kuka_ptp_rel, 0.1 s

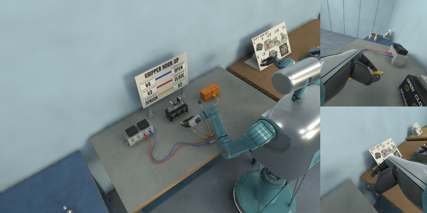R joints 19 45 4 133 18 -85 105, 520 -369 231, 74 34 -57, 42 -91 0, 15, tips 15 26 124, 15 68 126, 6 43 74. L joints 27 7 -18 97 -53 -101 133, 544 356 78, 72 39 -58, 45 -89 -4, 3, tips 15 -34 124, 16 -59 125, 7 -45 62. Torso joints 318. Base. Camera -293 901 1301, 63 -30 -72, -54 -83 -14

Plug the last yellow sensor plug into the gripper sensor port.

R: PTP_REL {A1 0.08, A2 0.01, A3 -0.01, A4 -0.01, A5 0.04, A6 -0.05, A7 -0.01}
L: PTP_REL {A1 0.04, A2 -0.02, A3 -0.75, A4 2.63, A5 1.62, A6 0.67, A7 -2.43}
L: GRIP(0.0)
L: SET_index({index_x 0.5, index_y 2.4, index_z -0.2})
